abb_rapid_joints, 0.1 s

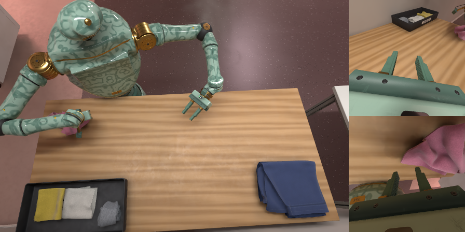R joints 88 54 -97 137 -117 109 48, 251 -209 83, -43 -5 -90, 0 -100 5, 40. L joints 15 82 -17 104 165 -56 -80, 478 322 180, 40 -85 -35, -92 -37 -16, 44. Torso joints 278. Base. Camera 798 130 1108, -34 13 -93, 35 94 0
T_ROB_R: MoveAbsJ [88.1,54.4,-97.3,136.9,-117.4,109.2,47.7], vmax, fine, tool0;
T_ROB_R: g_MoveTo 39.6;
T_ROB_L: MoveAbsJ [14.8,81.9,-17.0,103.9,164.8,-55.5,-79.7], vmax, fine, tool0;
T_ROB_L: g_MoveTo 43.6;
Set_torso [278.3];
Set_base [0.0,0.0,0.0];

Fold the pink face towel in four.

T_ROB_R: MoveAbsJ [86.7,53.2,-99.0,138.2,-119.8,108.4,48.0], vmax, fine, tool0;
